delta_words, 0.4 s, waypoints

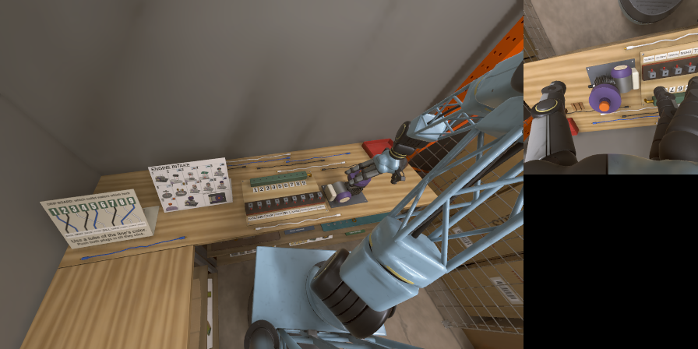R 542 684 484, 3 100 1, -100 3 7, 152, tips 0 -92 176, 30 125 157, 0 90 178, -30 125 157. Base. Head 3 53. Camera 1004, 0 80 60, 100 0 0

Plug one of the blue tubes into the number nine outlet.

R right 14 up 16 away 52 tipaway 5 cw 7 tipright 15 close 21t500515500i500500500m500485500r500500500 B500500500
